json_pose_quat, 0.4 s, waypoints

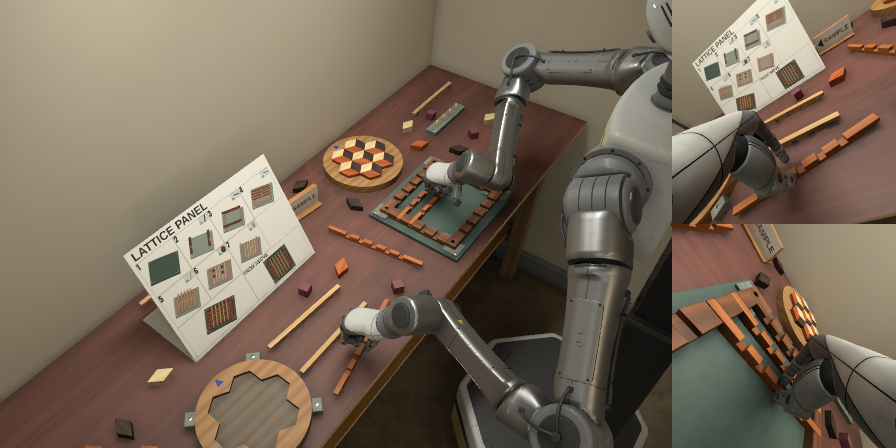R 509 -52 828, 1 -38 -93, 100 3 0, 0, tips 17 41 133, 18 62 135, 7 49 68, -11 47 60. L 386 486 839, 6 1 -100, -98 -20 -6, 7, tips 16 -34 134, 17 -67 136, 7 -47 80, -11 -44 71. Base. Camera -44 1077 1966, 45 -54 -71, -78 -62 -2
{"right": {"position": [0.509, -0.052, 0.828], "rotation": [0.140, 0.685, 0.702, -0.134], "gripper": 0.000, "thumb": [0.017, 0.041, 0.133], "index": [0.018, 0.062, 0.135], "middle": [0.007, 0.049, 0.068], "ring": [-0.011, 0.047, 0.060]}, "left": {"position": [0.386, 0.486, 0.839], "rotation": [0.022, -0.775, 0.632, -0.018], "gripper": 0.007, "thumb": [0.016, -0.034, 0.134], "index": [0.017, -0.067, 0.136], "middle": [0.007, -0.047, 0.080], "ring": [-0.011, -0.044, 0.071]}, "base": [0.000, 0.000, 0.000]}

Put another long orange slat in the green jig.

{"right": {"position": [0.510, -0.052, 0.827], "thumb": [0.020, 0.080, 0.111], "index": [0.026, 0.019, 0.107], "middle": [0.007, 0.048, 0.068], "ring": [-0.011, 0.046, 0.060]}, "left": {"position": [0.386, 0.486, 0.819], "gripper": 0.000, "thumb": [0.017, -0.040, 0.134], "index": [0.018, -0.058, 0.135], "middle": [0.006, -0.047, 0.079]}}
